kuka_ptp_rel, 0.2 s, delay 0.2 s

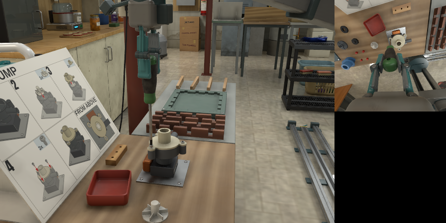R joints -28 105 239 239 0 -105 -142, 849 421 264, 0 0 -100, -17 -99 0, 32. Torso joints 514. Base. Camera 678 1035 407, 20 -92 -35, -98 -21 0

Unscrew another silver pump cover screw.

PTP_REL {A1 0.00, A2 0.00, A3 0.1, A4 0.1, A5 -0.01, A6 0.09, A7 -0.32}
GRIP(0.1)
